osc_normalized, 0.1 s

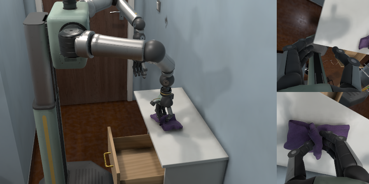R 524 -129 848, -1 0 -100, -53 85 1, 13, tips 0 -28 144, 23 0 146, 0 3 147, -23 -1 146. L 443 217 940, 7 -20 -98, 33 -92 21, 52, tips 0 36 145, 23 -34 146, 0 -34 147, -23 -34 147. Base. Camera 193 -1502 1805, 12 86 -50, 99 -12 3

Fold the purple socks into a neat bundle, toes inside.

[0.004, 0.006, 0.087, 0.029, 0.009, -0.036, 1.00, 0.000, 0.000, 0.000, 0.000, 0.000, 0.000, 0.000, 0.000, 0.000, 0.000, 0.000, 0.000, 0.000, 0.000, 0.000, 0.000, 0.000, 0.000, 0.16, 0.000, 0.000, 0.000, 0.000, 0.000, 0.000, 0.000, 0.000, 0.000, 0.000, 0.000, 0.000, 0.000, 0.000, 0.000]
